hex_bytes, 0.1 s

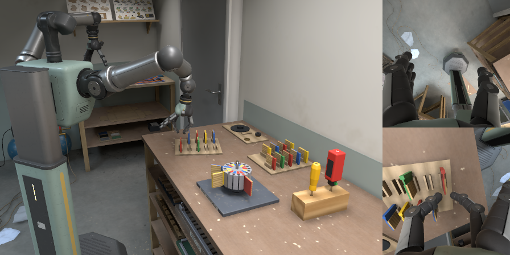R -56 566 1473, -15 99 -2, -99 -15 -2, 15, tips 0 -17 145, 23 103 129, 0 16 147, -23 103 129. L -612 303 2004, 0 100 0, 92 0 -40, 126, tips 0 76 145, 23 -74 147, 0 -74 147, -23 -74 147. Base. Camera 678, 0 35 94, 100 1 0

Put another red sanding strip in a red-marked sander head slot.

7FA7FE829800800800E098008008008008008008008008008008008007FC8047FC800800800000800800800800800800800800800800800800800800800
